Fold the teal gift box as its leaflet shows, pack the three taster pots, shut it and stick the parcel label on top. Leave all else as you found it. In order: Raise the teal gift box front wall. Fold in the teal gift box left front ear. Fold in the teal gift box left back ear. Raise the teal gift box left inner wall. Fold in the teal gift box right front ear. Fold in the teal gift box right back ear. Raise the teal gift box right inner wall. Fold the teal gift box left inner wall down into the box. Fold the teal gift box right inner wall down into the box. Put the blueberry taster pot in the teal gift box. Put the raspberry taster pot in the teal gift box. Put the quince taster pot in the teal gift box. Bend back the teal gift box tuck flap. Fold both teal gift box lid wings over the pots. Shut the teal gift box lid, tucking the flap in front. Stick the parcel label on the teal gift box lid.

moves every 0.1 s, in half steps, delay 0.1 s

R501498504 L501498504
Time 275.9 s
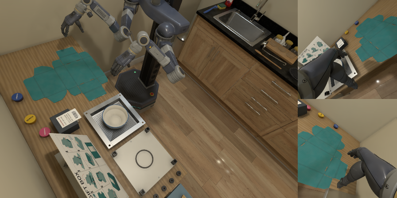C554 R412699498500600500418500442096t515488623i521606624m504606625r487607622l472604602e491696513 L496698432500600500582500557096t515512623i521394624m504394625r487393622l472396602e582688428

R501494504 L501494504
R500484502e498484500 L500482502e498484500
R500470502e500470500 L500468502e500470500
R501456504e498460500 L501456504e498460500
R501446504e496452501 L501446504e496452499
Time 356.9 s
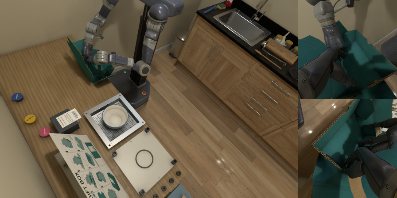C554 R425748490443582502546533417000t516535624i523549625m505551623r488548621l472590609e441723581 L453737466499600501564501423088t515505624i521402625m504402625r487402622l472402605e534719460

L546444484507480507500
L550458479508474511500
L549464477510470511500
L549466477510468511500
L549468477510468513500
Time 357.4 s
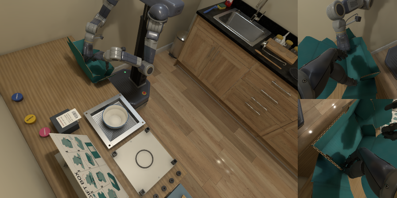C554 R425748490443582502546533417000t516535624i523549625m505551623r488548621l472590609e441723581 L465723461489599506579513440088t515505624i521402625m504402625r487402622l472402605e543724468

L549468477508468513500
Rt502517494i497486493 L549468477508468513500
L551476475508468513500
L551486473508470513500
R500502502500500500500i502488495 L552498471506472513500
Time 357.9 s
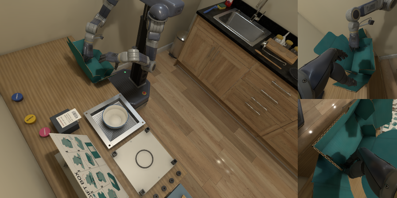C554 R425748490444583502546533418000t514535624i517549624m505550623r488548621l472590609e441723581 L479715454473596508591528469088t515505624i521402625m504402625r487402622l472402605e547728482

L552508469504472514500
L552516467502472514500
Rt502516494i498486493 L550518467502472514500
L543526472502476514500
L533540477500482512500
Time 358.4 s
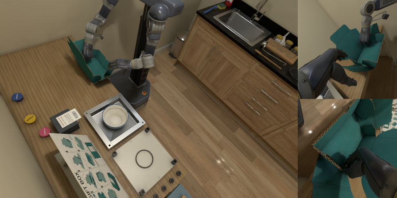C554 R425748491444583502546533417000t515535624i518549625m505550623r488548621l472590609e441723581 L492718445458591502591542495088t515505624i521402625m504402625r487402622l472402605e544730499

Ri503488495 L526550482499486510500
L520556487499488510500
L515544492501492506500
Rt501516494i497486493
L502502500
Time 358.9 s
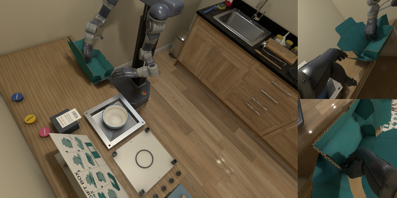C554 R425748490444583502546533417000t517535624i524549625m505550623r488548621l472590609e441723581 L498731440450587498586550505088t515505624i521402625m504402625r487402622l472402605e539729508

hold
Ri501487495
hold
hold
L498500500
